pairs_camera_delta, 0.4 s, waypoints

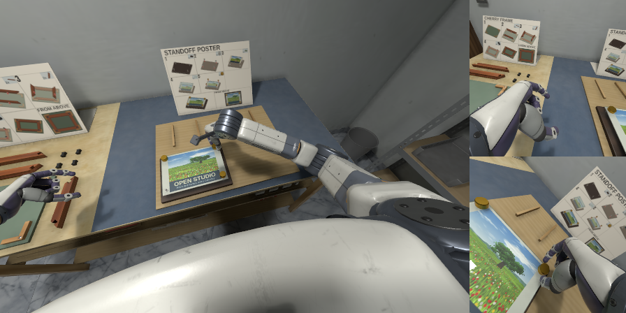R -84 -49 655, 0 56 83, -52 -71 48, 17, tips 11 24 124, 21 66 126, 6 45 69, -10 42 62, -21 41 56. L -485 85 466, 48 8 87, 66 63 -42, 38, tips 11 -9 124, 21 -88 125, 5 -36 72, -9 -34 63, -20 -35 59. Base. Head -15 56. Camera 584, 0 -56 -83

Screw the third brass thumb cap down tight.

R: position x=+0 y=+0 z=+0 grip=-17 thumb thumb_x=-5 thumb_y=+14 thumb_z=+0 index index_x=+6 index_y=-13 index_z=-1 middle middle_x=+0 middle_y=+0 middle_z=-1 ring ring_x=+0 ring_y=+0 ring_z=+0 little little_x=+0 little_y=+0 little_z=+0 | L: grip=-1 thumb thumb_x=+0 thumb_y=+0 thumb_z=+0 index index_x=+0 index_y=+1 index_z=+0 middle middle_x=+0 middle_y=+0 middle_z=+0 ring ring_x=+0 ring_y=+1 ring_z=+1 little little_x=+1 little_y=+0 little_z=+0 | base forward=+0 left=+0 turn_left=+0.0
